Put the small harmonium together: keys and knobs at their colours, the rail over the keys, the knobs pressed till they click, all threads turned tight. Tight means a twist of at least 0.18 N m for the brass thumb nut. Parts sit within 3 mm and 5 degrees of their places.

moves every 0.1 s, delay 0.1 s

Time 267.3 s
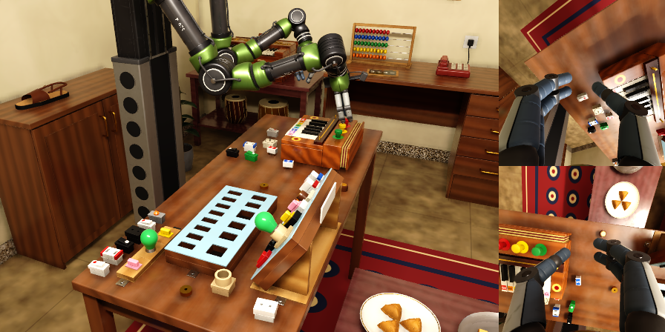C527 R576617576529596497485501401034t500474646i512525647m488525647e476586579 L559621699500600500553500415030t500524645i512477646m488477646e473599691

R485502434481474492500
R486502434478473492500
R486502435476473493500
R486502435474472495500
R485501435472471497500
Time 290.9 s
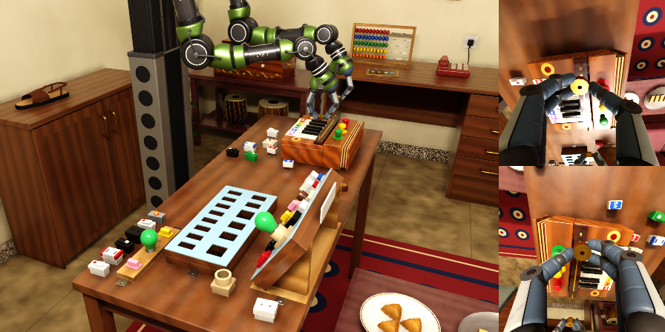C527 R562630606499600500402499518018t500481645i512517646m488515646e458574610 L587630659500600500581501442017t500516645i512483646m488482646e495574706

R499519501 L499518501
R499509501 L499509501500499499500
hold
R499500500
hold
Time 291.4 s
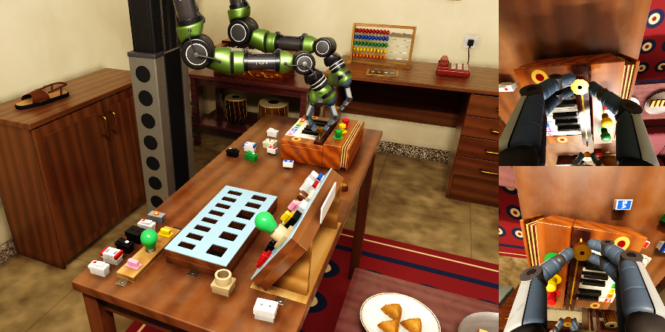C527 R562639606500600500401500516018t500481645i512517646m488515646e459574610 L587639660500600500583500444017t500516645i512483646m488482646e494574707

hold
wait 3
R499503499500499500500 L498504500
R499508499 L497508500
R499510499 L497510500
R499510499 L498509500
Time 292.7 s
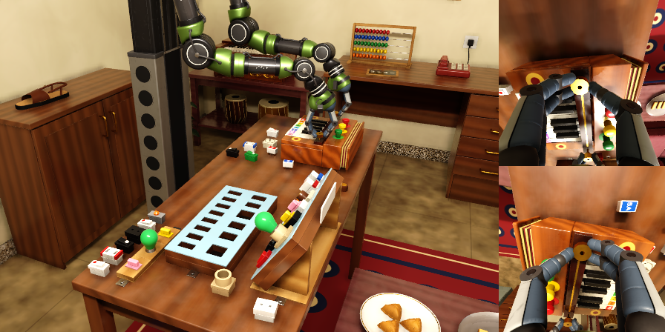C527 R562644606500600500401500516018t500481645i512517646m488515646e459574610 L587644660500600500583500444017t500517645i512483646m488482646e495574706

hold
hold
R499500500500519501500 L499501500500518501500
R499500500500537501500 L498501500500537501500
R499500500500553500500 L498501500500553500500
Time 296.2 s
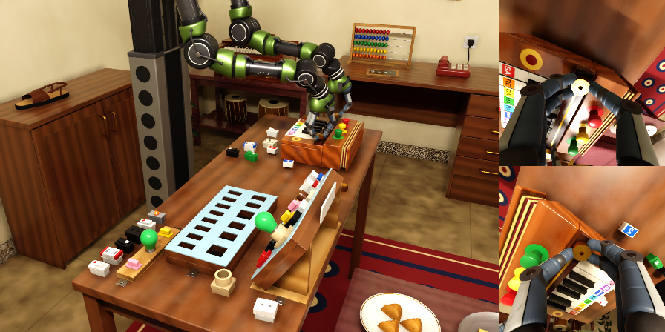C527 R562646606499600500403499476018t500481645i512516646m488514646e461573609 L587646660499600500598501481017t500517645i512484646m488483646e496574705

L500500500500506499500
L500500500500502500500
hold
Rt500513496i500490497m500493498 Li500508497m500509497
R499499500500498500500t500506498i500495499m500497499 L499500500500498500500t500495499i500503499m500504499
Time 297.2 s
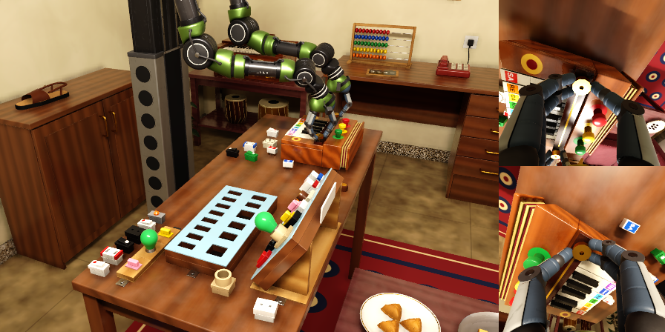C527 R562645606499600500404499471022t500478645i512518646m488517646e461574609 L586645660499600500599501486022t500521646i512482646m488481646e495574705

R500498500500433499500t500495500 L500499500501433500500t500504499
R500498500501430499500t500497500i500504500m500505500 L501498499501430499500i500497501
R501499500501429499500t500501500 L501498499501429499500i500498501m500498501
R501499500501429500500 L501498500501429499500t500500501
R500499501501429500500 L500498500501429500500
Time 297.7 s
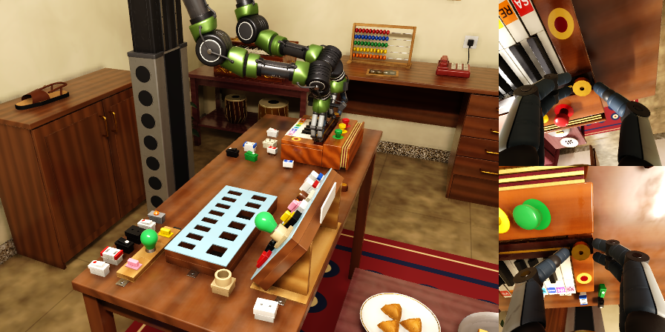C527 R562646605500600499471499404034t500473646i512524646m488524646e474569604 L586646660500600499567501574033t500526645i512476646m488477646e505571696

R500498501501429501500 L499498500501429500500
R499498501500429501500 L499498501500429501500
R499498501500429501500 L499498501500429501500
R498498502500429501500 L499498501500429501500
R498498502500430501500 L499498501500429501500
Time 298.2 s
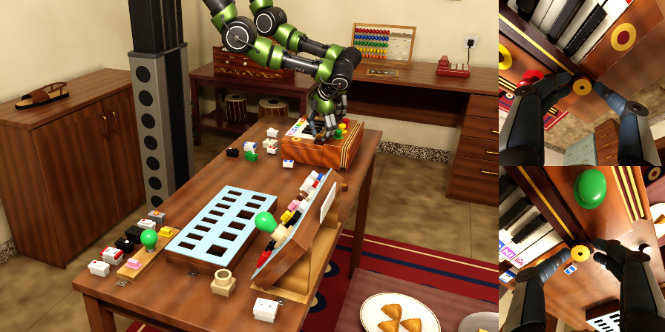C527 R563646605501600500570499428033t500475645i512524646m488524646e494558604 L586646660501600499467501595033t500526646i512476647m488475647e522561687

R498498501500430501500 L499499501500430501500
R498498501500429501500 L499499502500430501500
R498498501500429500500 L498499502500429501500
R498498501499429500500 L498498501500429500500
R497498500499429500500 L498498501500429500500
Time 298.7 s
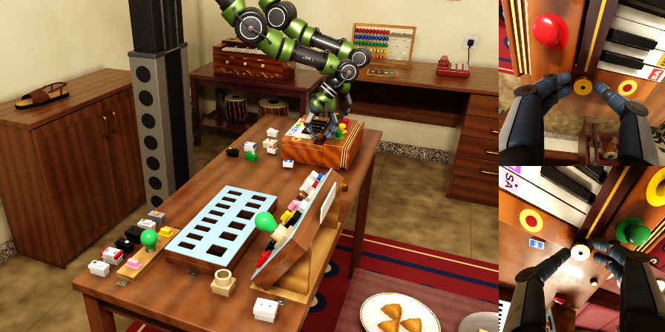C527 R563646606501600501597499526033t500475645i512524646m488524646e500554610 L587646660501600500402500518033t500526646i512476647m488475647e530558690

R497498500499429500500 L498498500500429500500
R497499500499430500500 L498499500499429500500
R498499500499430500500 L498499500499429500500
R498499499499429500500 L497499500499429500500
R498499499499429500500 L498499500499429500500
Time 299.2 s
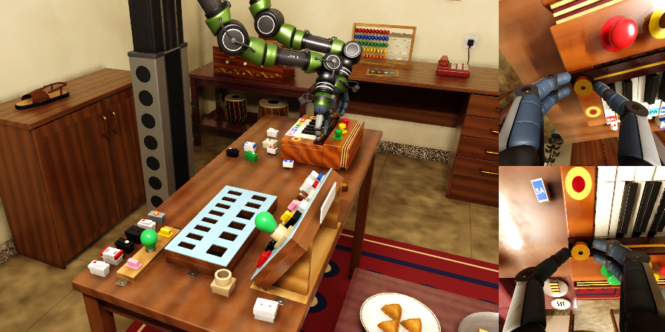C527 R563645606500600501524499597033t500475645i512524646m488524646e484565615 L587646660500600501437501422033t500526646i512476647m488475647e518566700

R498500499500429499500 L498499500499430500500
R498500499500429499500 L498499500499430499500
R498499499500431499500 L498499499500431499500
R499499499500436499500 L498499499500436499500
R499499499500442498500 L499499499500441499500
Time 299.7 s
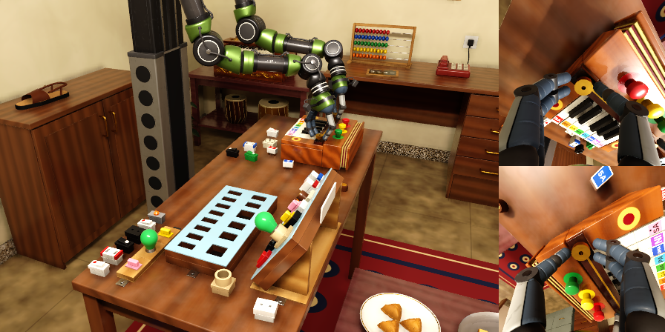C527 R562645606498600500426499568033t500475645i512524646m488524646e465572612 L586646660499600501537501407033t500526646i512476647m488475647e500573706

R500499499500456498500 L500499498499456498500
R501499499500475498500 L500499498499474498500
hold
hold
R499499500500499500500
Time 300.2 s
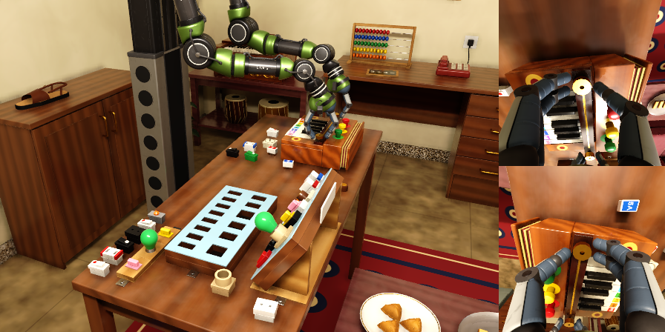C527 R563645606500600500401500516033t500475645i512524646m488524646e460574610 L586645660500600499583500444033t500526646i512476647m488475647e494574707

hold
hold
hold
Rt500505500i500495500m500496500 Lt500494500i500505500m500506500
hold
Rt500505500m500496500 Lt500494500i500505500m500506500
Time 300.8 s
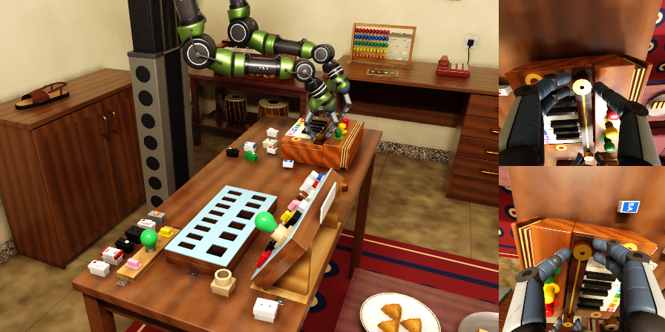C527 R563645606500600500401500515031t500476646i512524646m488524646e460574610 L586645660500600499583500444032t500525646i512476647m488476647e494574707

Rt500505500i500495500m500496500 Lt500499500i500505500m500506500
Rt500501500i500495500m500496500 Lt500499499i500505500m500506500
Rt500499500m500496500 Li500505500m500506500
Ri500501500m500495500 Li500505500m500501500
Rt500507498i500498499m500498499 Li500506500m500500499
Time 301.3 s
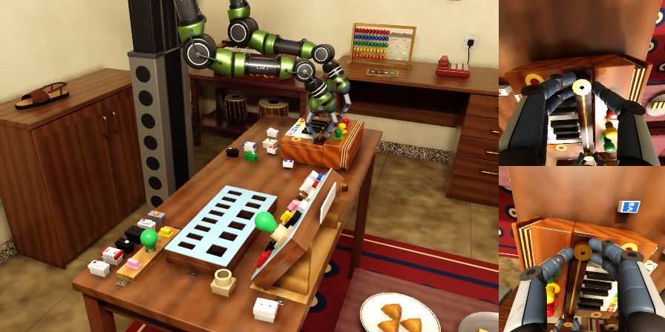C527 R563645606500600500401500515022t500479646i512518647m488519647e460574610 L586645660500600499583500444021t500522646i512484647m488483648e494574707

Rt500514496i500493498m500495498 Lt500495499i500503499m500505498
Rt500517493i500489496m500492496 Lt500490497i500506497m500510497
R498500500500504500500t500513495i500492497m500493497 L500499500500504500500t500487495i500508496m500512496
R497500500500521500500i500491497m500492497 L499499500501521500500
R497499501500538500500t500514495i500490497m500490497 L499499500501538500500t500489496i500509497
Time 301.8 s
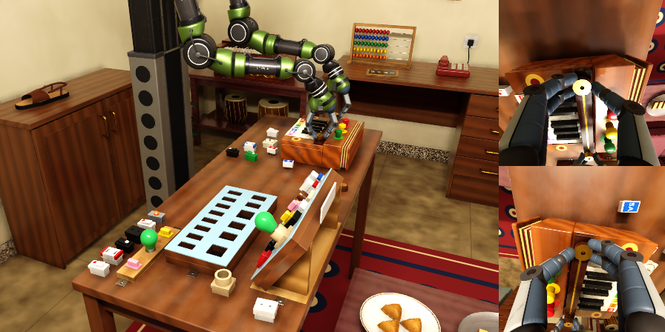C527 R563645606500600500401500517019t500482645i512517646m488518646e460574610 L586646660500600500582500443019t500521645i512485647m488484647e494574707

R497499501500553500500t500516494i500489496m500489496 L499499500500553500500
R498499501500561500500 L499499500499561500500i500508497
R498499501500565500500i500491497 L499498500499565500500
R498499501499567500500 L499498500499566500500
R499499501499567500500 L499499500499567500500
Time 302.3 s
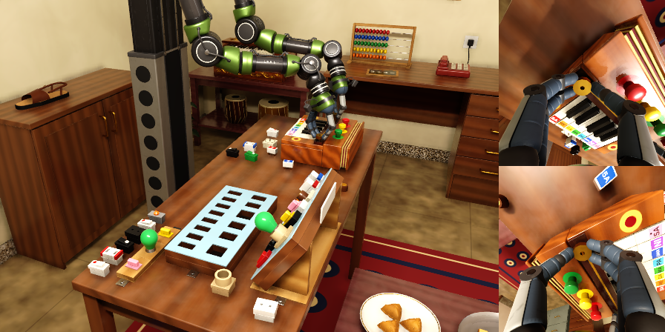C527 R562645606499600501438499578018t500481645i512515646m488517646e467572613 L586646660500600501522501403018t500521645i512486646m488485647e502573705

R499499501499568500500 L499499500499567500500
R499499501499568500500 L498498500499567500500
R499499501499568501500 L498498500500567501500
R499499501499567501500 L498499500500567501500
R499499500500567501500 L498499500500566501500
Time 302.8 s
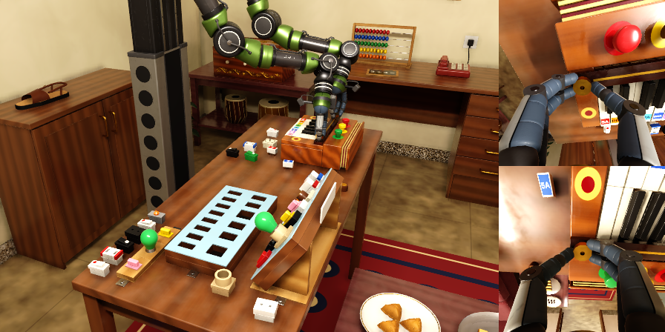C527 R562646606501600501533499594018t500481645i512515646m488517646e485564615 L586646660501600501430501429018t500521645i512486646m488485647e519566700

R499499500500567501500 L498498501500566501500
R500499500500567501500 L498498501500566501500
R500499500500567501500 L498499501501567501500t500487496i500509496m500512496
R499499500500568500500 L499499501501567501500t500486495i500511496m500513496
R499499500500568500500 L499499501501567500500t500484494i500512495m500514495
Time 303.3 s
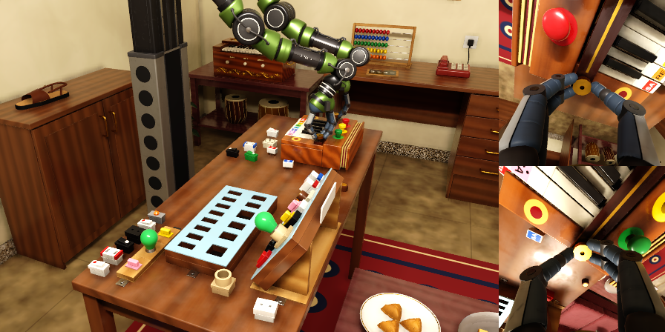C527 R562646606500600500597500524018t500481645i512515646m488517646e500554610 L586646660501600499402501521018t500521645i512486646m488485647e530558690

R499499500500568500500 L499499501500566500500
R500499499501567500500 L499499501500566500500
R500499499501567500500 L499499501501567500500t500485495
R499499499501568500500 L499499501501567499500t500487495i500511496m500513495
R499499499500568500500 L499499501501567499500t500488496i500510496
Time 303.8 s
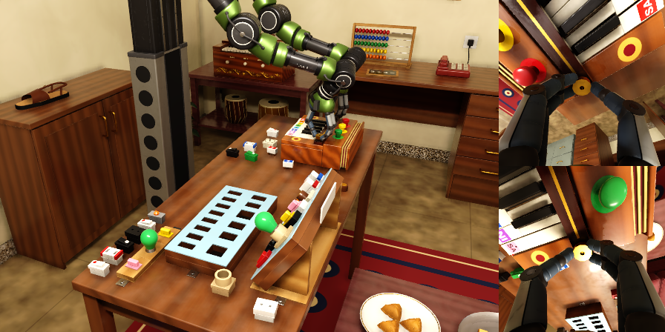C527 R562646606500600499572499431018t500481645i512515646m488517646e495558604 L586646660500600499465501594018t500520645i512486646m488484647e523561687

R499499499500568500500 L499499501500567499500t500489497i500509497m500512496
R499499499500568499500 L499499501501567500500t500487496i500510496m500513495
R499500499501568499500 L499499501501567499500t500489497i500509497m500512496
R499500499501568499500 L499499501500566499500t500487495i500510496m500513495
R498500499500568499500 L499499501500566499500t500486495i500512496m500514495
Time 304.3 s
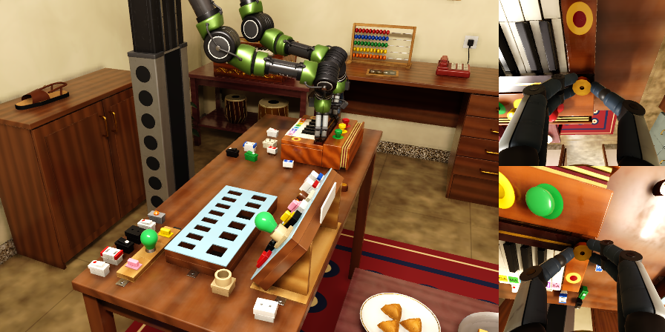C527 R563646606499600499480499402018t500481645i512515646m488517646e477568604 L586646660499600500561501580018t500520645i512486646m488484647e507570694

R498500500500567499500 L499499501500566499500t500484494i500512495m500515494
R498499500500565499500 L499499501500564499500
R498499500500561499500 L499499500499560499500
R498499500500551498500 L500499500499550499500
R498499500500532498500 L500499500499532499500
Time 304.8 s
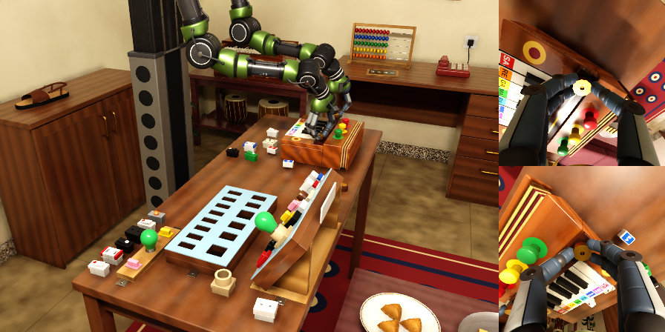C527 R563646606498600500408498462018t500481645i512515646m488517646e462573608 L586646660499600501600501495018t500520645i512486646m488485647e496574704

Lt500488496i500509497m500512496
Lt500490496i500508497m500511496
R498499500499502500500 Lt500489496i500509497m500512496
hold
Lt500487496i500510496m500513496
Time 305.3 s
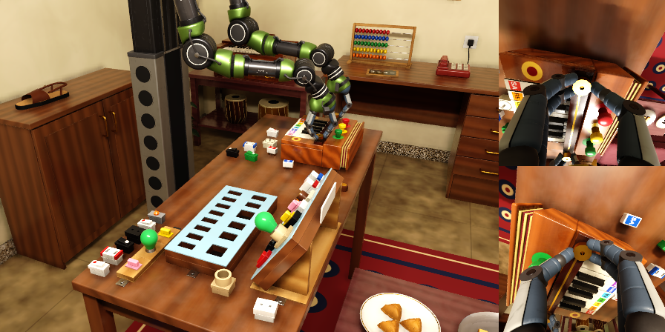C527 R563646606500600500401500489018t500481645i512515646m488517646e460574609 L586646660500600500594500467018t500520645i512486646m488484647e494574706

Lt500485495i500512496m500514495
Rt500514495i500492497m500492498 Lt500487495i500510496m500513495
R498499500500498500500t500506498i500496499m500496499 L499499500500498500500t500495498i500504498m500506498
R498499500500494500500t500499500i500501500m500501500 L499499500500494500500t500501500i500499500m500499500
R498500500500480500500t500498500i500502500m500502500 L499499500500480500500t500502500i500498500m500498500
R498500500500463500500t500497500i500503500m500503500 L498499500500463500500t500503500i500497500m500497500
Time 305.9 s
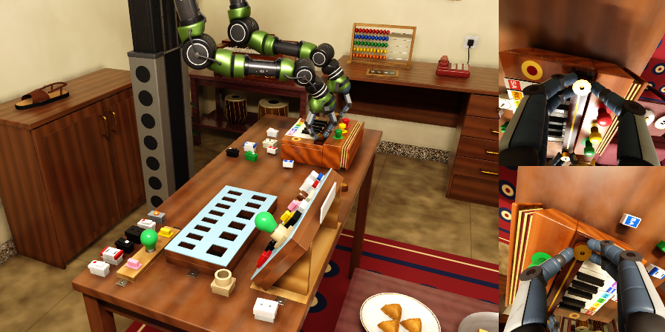C527 R563645606500600500401500487020t500480645i512516646m488517646e460574609 L586646660499600500595501470020t500521645i512485646m488483647e494574705

R498500500501449500500t500497500i500504500m500504500 L498499500500449500500t500504500i500496500m500497500
R499500500501439500500t500497500i500506500m500504500 L499500500500439500500t500506500i500492500m500493499
R501498499501433500500t500497499i500506500m500504500 L500499499501433499500
R501498500501430499500t500498499 L501499499501430499500
R501498500501429499500t500499500 L501498499501429499500t500499500m500498500
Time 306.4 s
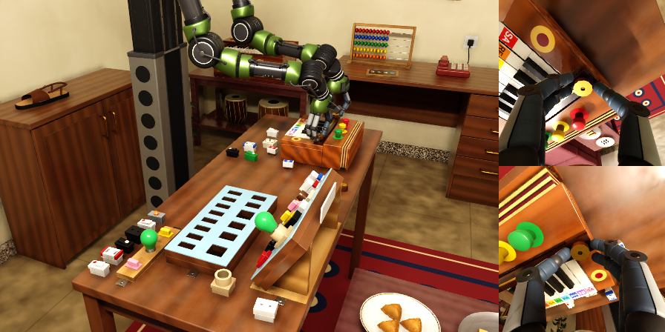C527 R562646606499600499435499424030t500475645i512522646m488522646e467572606 L586646660498600499591502541032t500527645i512478647m488477647e500573700

R500499500501429500500 L500499500501429500500t500498500
R500498501501429500500 L499499501501429500500i500499500
R499498501500429501500 L499499501501429500500
R499498501500429501500 L499498501500429501500
R499498501500429501500 L499498501500429501500
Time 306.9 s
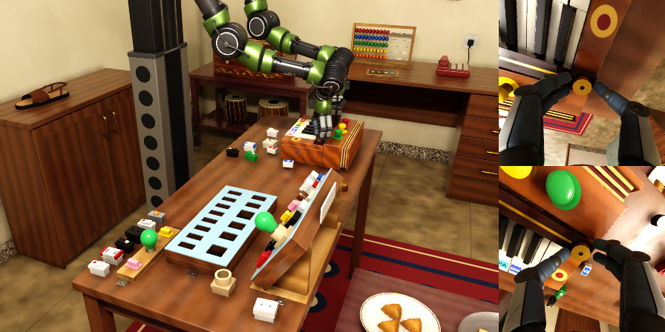C527 R562646605501600499535499406033t500474645i512524646m488524646e487563603 L586646660501600499508501600034t500526645i512476647m488475647e516565689

R499498502500429501500 L499498501500429501500
R498498502500429501500 L499498502500429501500
R498498501500429501500 L498498502500429501500
R498498501500430501500 L498498501500429501500
R498498501500430501500 L498498501500430501500
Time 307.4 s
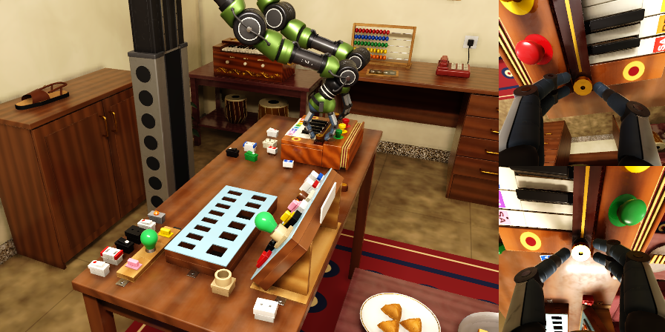C527 R563646605501600500599499486033t500474645i512524646m488524646e501554607 L586646660501600500416501555034t500526645i512475647m488475647e529557688

R498498501500429500500 L498498501500430500500
R497499500499429500500 L498499501500429500500
R497499500499429500500 L498499500499429500500
R497499500499429500500 L498499500499429501500
R498499500499429500500 L498499500499429500500
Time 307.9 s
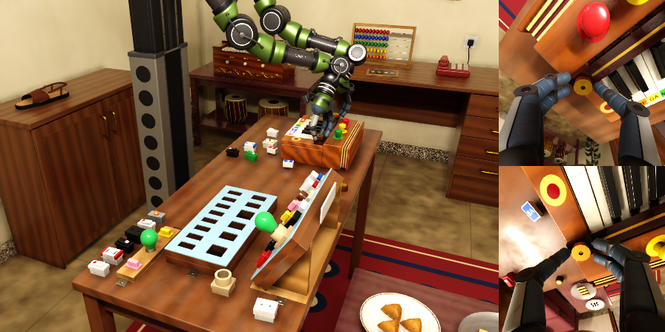C527 R563646606500600501560499580033t500474645i512524646m488524646e491560614 L587646660501600501412501453034t500526645i512475647m488475647e524563697

R498499499499429500500 L498499500499429500500
R498499499500430499500 L497499500499429500500
R498499499500430499500 L497499500499430500500
R498499499500430499500 L498499500500430499500
R498499499500431499500 L499499499500432499500
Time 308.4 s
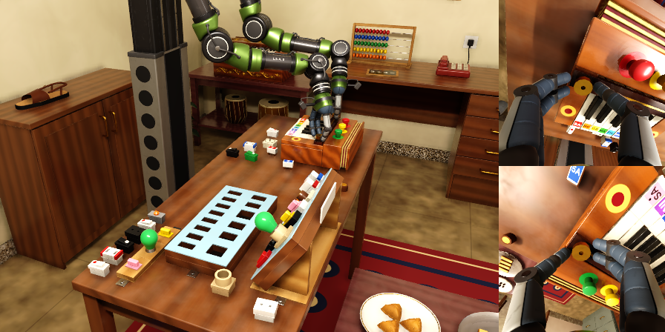C527 R562646606499600501459499591033t500474645i512524646m488524646e472570614 L586646660499600501498501400034t500526645i512475647m488475647e507571704

R499499499500436499500 L499499499500436499500
R500499499500442498500 L499499498500442499500
R501499499500458498500 L500499498499458498500
R501499499500476498500 L500499498499476498500
hold
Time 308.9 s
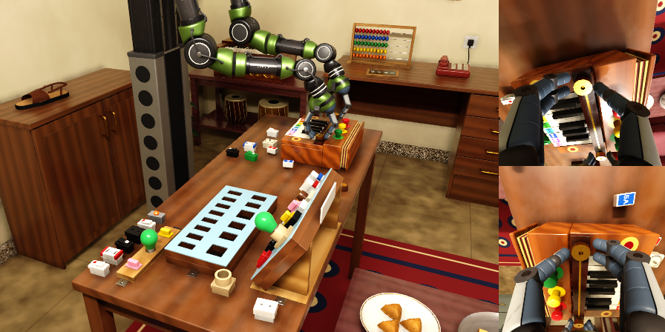C527 R562646606499600500403499524033t500474645i512524646m488524646e460574611 L586646660499600500578501437034t500526645i512475647m488475647e495574706

hold
hold
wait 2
Rt500502500i500499500m500499500 L499499500i500502500m500502500
Rt500505500i500496500m500496500 Lt500496500i500505500m500505500
R499499500 Lm500505500
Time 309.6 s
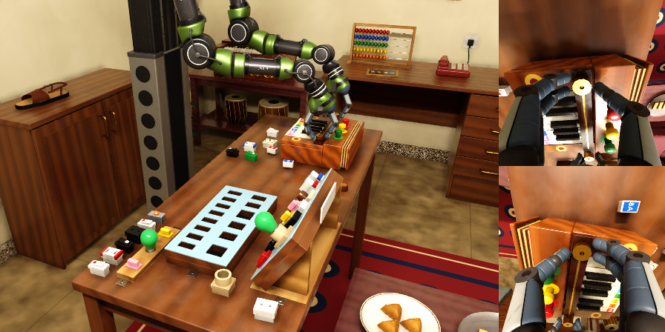C527 R562646606500600500401500516032t500475645i512524646m488524646e460574610 L586646660500600500583500444033t500526645i512476647m488476647e495574706

Rt500505500i500496500m500496500 Li500505500m500505500
Rt500505500i500496500m500496500 Lt500496500i500505500m500505500
Rt500505500i500496500m500496500 Lt500496500i500505500m500505500
Rt500499500i500496500m500496500 Lt500499500i500505500m500505500
Ri500496500m500496500 Lt500502500i500501500m500505500
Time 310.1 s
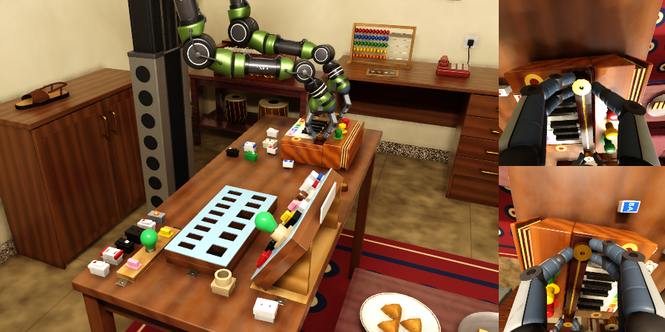C527 R563646606500600500401500516021t500480646i512518646m488518646e460574610 L586646660500600500583500444021t500521645i512482647m488483647e495574706

Rt500503499i500499500m500499500 Lt500496499i500504499m500503499
Rt500511497i500496499m500496499 Lt500489496i500508497m500506497
Rt500517494i500492497m500493497 Lt500484495i500511496m500509496
Rt500518493i500490496m500490496 Lt500488496i500508497m500507497
R498499500500501500500t500517493i500489496m500489496 L499498500500501500500i500509497
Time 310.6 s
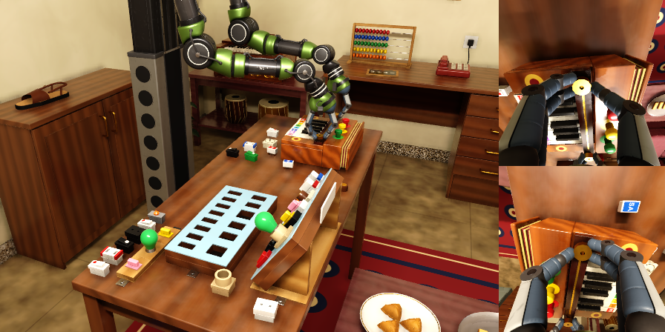C527 R563646606500600500401500516018t500482645i512517646m488517646e460574610 L586646660500600500583500444018t500519645i512484647m488484646e495574706

R497499500500514500500i500489496 L498498501500513500500m500508497
R497499500500531500500m500489496 L498498501500531500500
R497499500500547500500 L498499501500547500500t500489496i500510496
R497499501500558500500 L498499501500558500500t500487495i500511496m500509497
R497499501499564500500 L498498501500564500500t500485494m500510496
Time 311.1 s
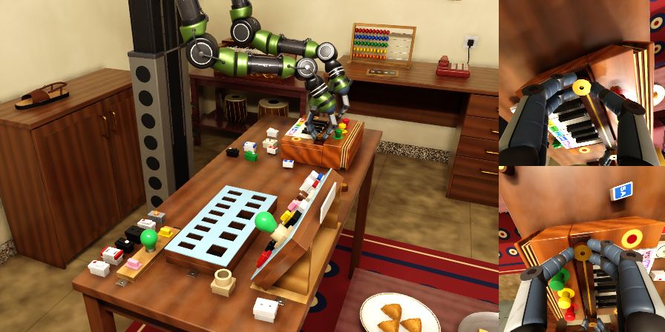C527 R563646606499600501414499551017t500482645i512516646m488516646e462573611 L586646660499600501556501417018t500520645i512485646m488485646e497574706

R498499501499567500500 L499498501499567500500i500511496m500510496
R498499501499568500500 L499498500499568500500
R498499501499568500500 L499498501499567501500
R498499501499568500500 L499498501499567501500
R499499501499567501500 L499498501499567501500
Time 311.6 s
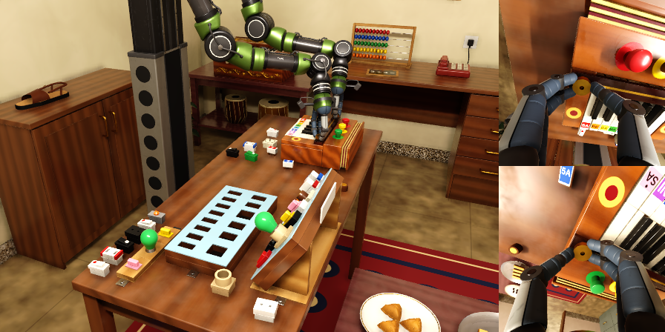C527 R562646606501600501495499600017t500482645i512516646m488516646e476569614 L586646660501600501462501408017t500519644i512485646m488485646e511570703

R499499501499567501500 L499498501500568501500
R499498501499567501500 L499498501500568501500
R499498501500568501500 L499498501501567501500
R499499500500568501500 L499498501501567501500
R499499500500567501500 L499498501501567501500
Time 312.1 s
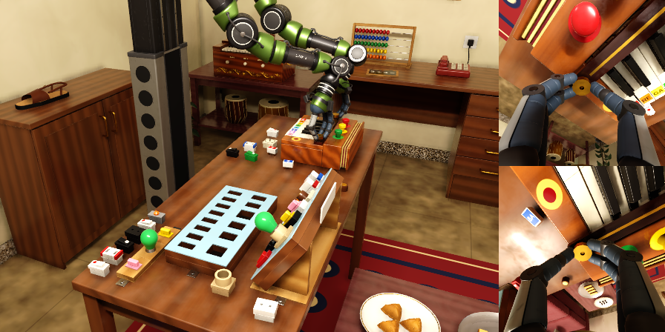C527 R562646606501600500582499558017t500482645i512516646m488516646e494559613 L586646660501600499402501483017t500519644i512485646m488485646e526561695

R499498500500567501500 L499498501501567501500
R500498500500567500500 L499498501501567500500
R500499500500568500500 L499498501501567500500
R500499500501568500500 L499498501501567500500
R500499500501568500500 L499498501501567500500
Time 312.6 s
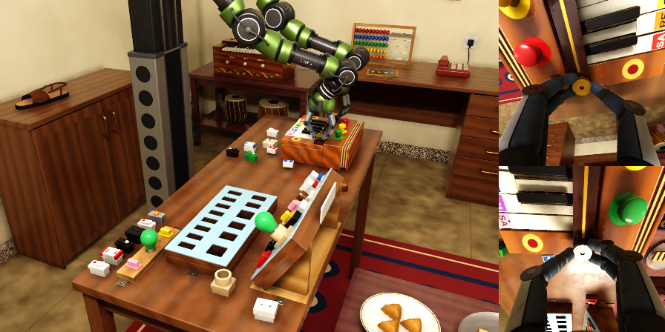C527 R562646606501600499593499462017t500482645i512516646m488516646e500554607 L586646660500600498433501574017t500519644i512485646m488485646e528558687

R500499499501568500500 L499498501501567499500
R499499499501568500500 L499499501501567499500
R499499499500568500500 L499499501501567499500
R499499499500568500500 L499498500501567499500
R499499499500568499500 L499498501501567499500
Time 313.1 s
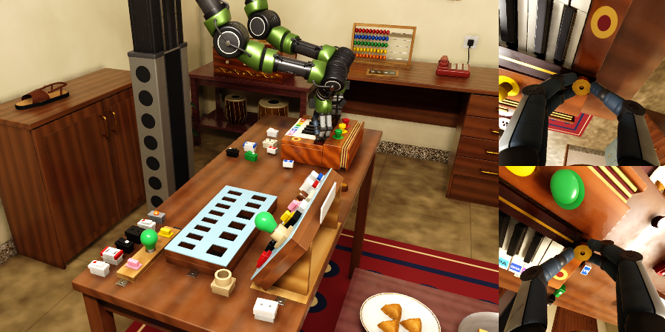C527 R562646606499600499518499402017t500482645i512516646m488516646e486564603 L586646660499600499527501596017t500519644i512485646m488485646e514566690

R499499499500568499500 L499499500501566499500
R498499499500568499500 L499499500500566499500
R498499499500567499500 L498499500500566499500
R498499499500566498500 L498499501500565499500
R498499499500563498500 L498499501500562499500
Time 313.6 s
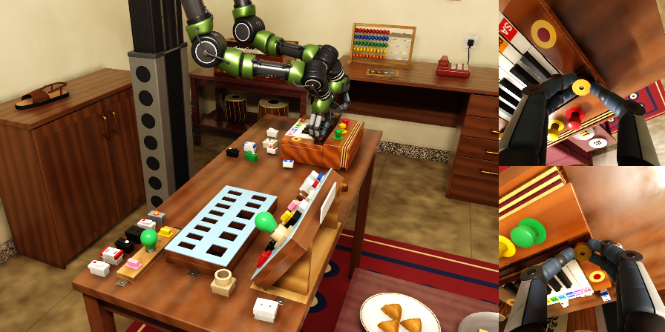C527 R563646606498600499427498432017t500482645i512516646m488516646e468572606 L586646660499600500595501530017t500519644i512485646m488485646e500573700

R498499499500557498500 L498498501500557499500
R498499500500540498500 L499498500499540499500
R498499500500522498500 L499498500499521499500
hold
hold
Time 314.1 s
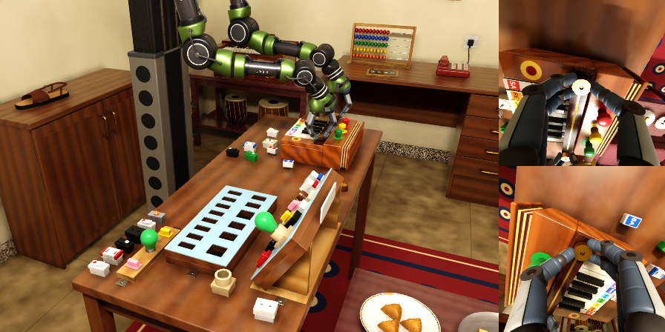C527 R563646606500600500401500489017t500482645i512516646m488516646e460574609 L586646660500600500595500468017t500519644i512485646m488485646e494574705

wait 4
L498498501
L497497501
Rt500516494i500489496m500489496
hold
hold
R498499500500497500500t500509497i500494498m500494498 L498498501500497500500t500492498i500507498m500506498
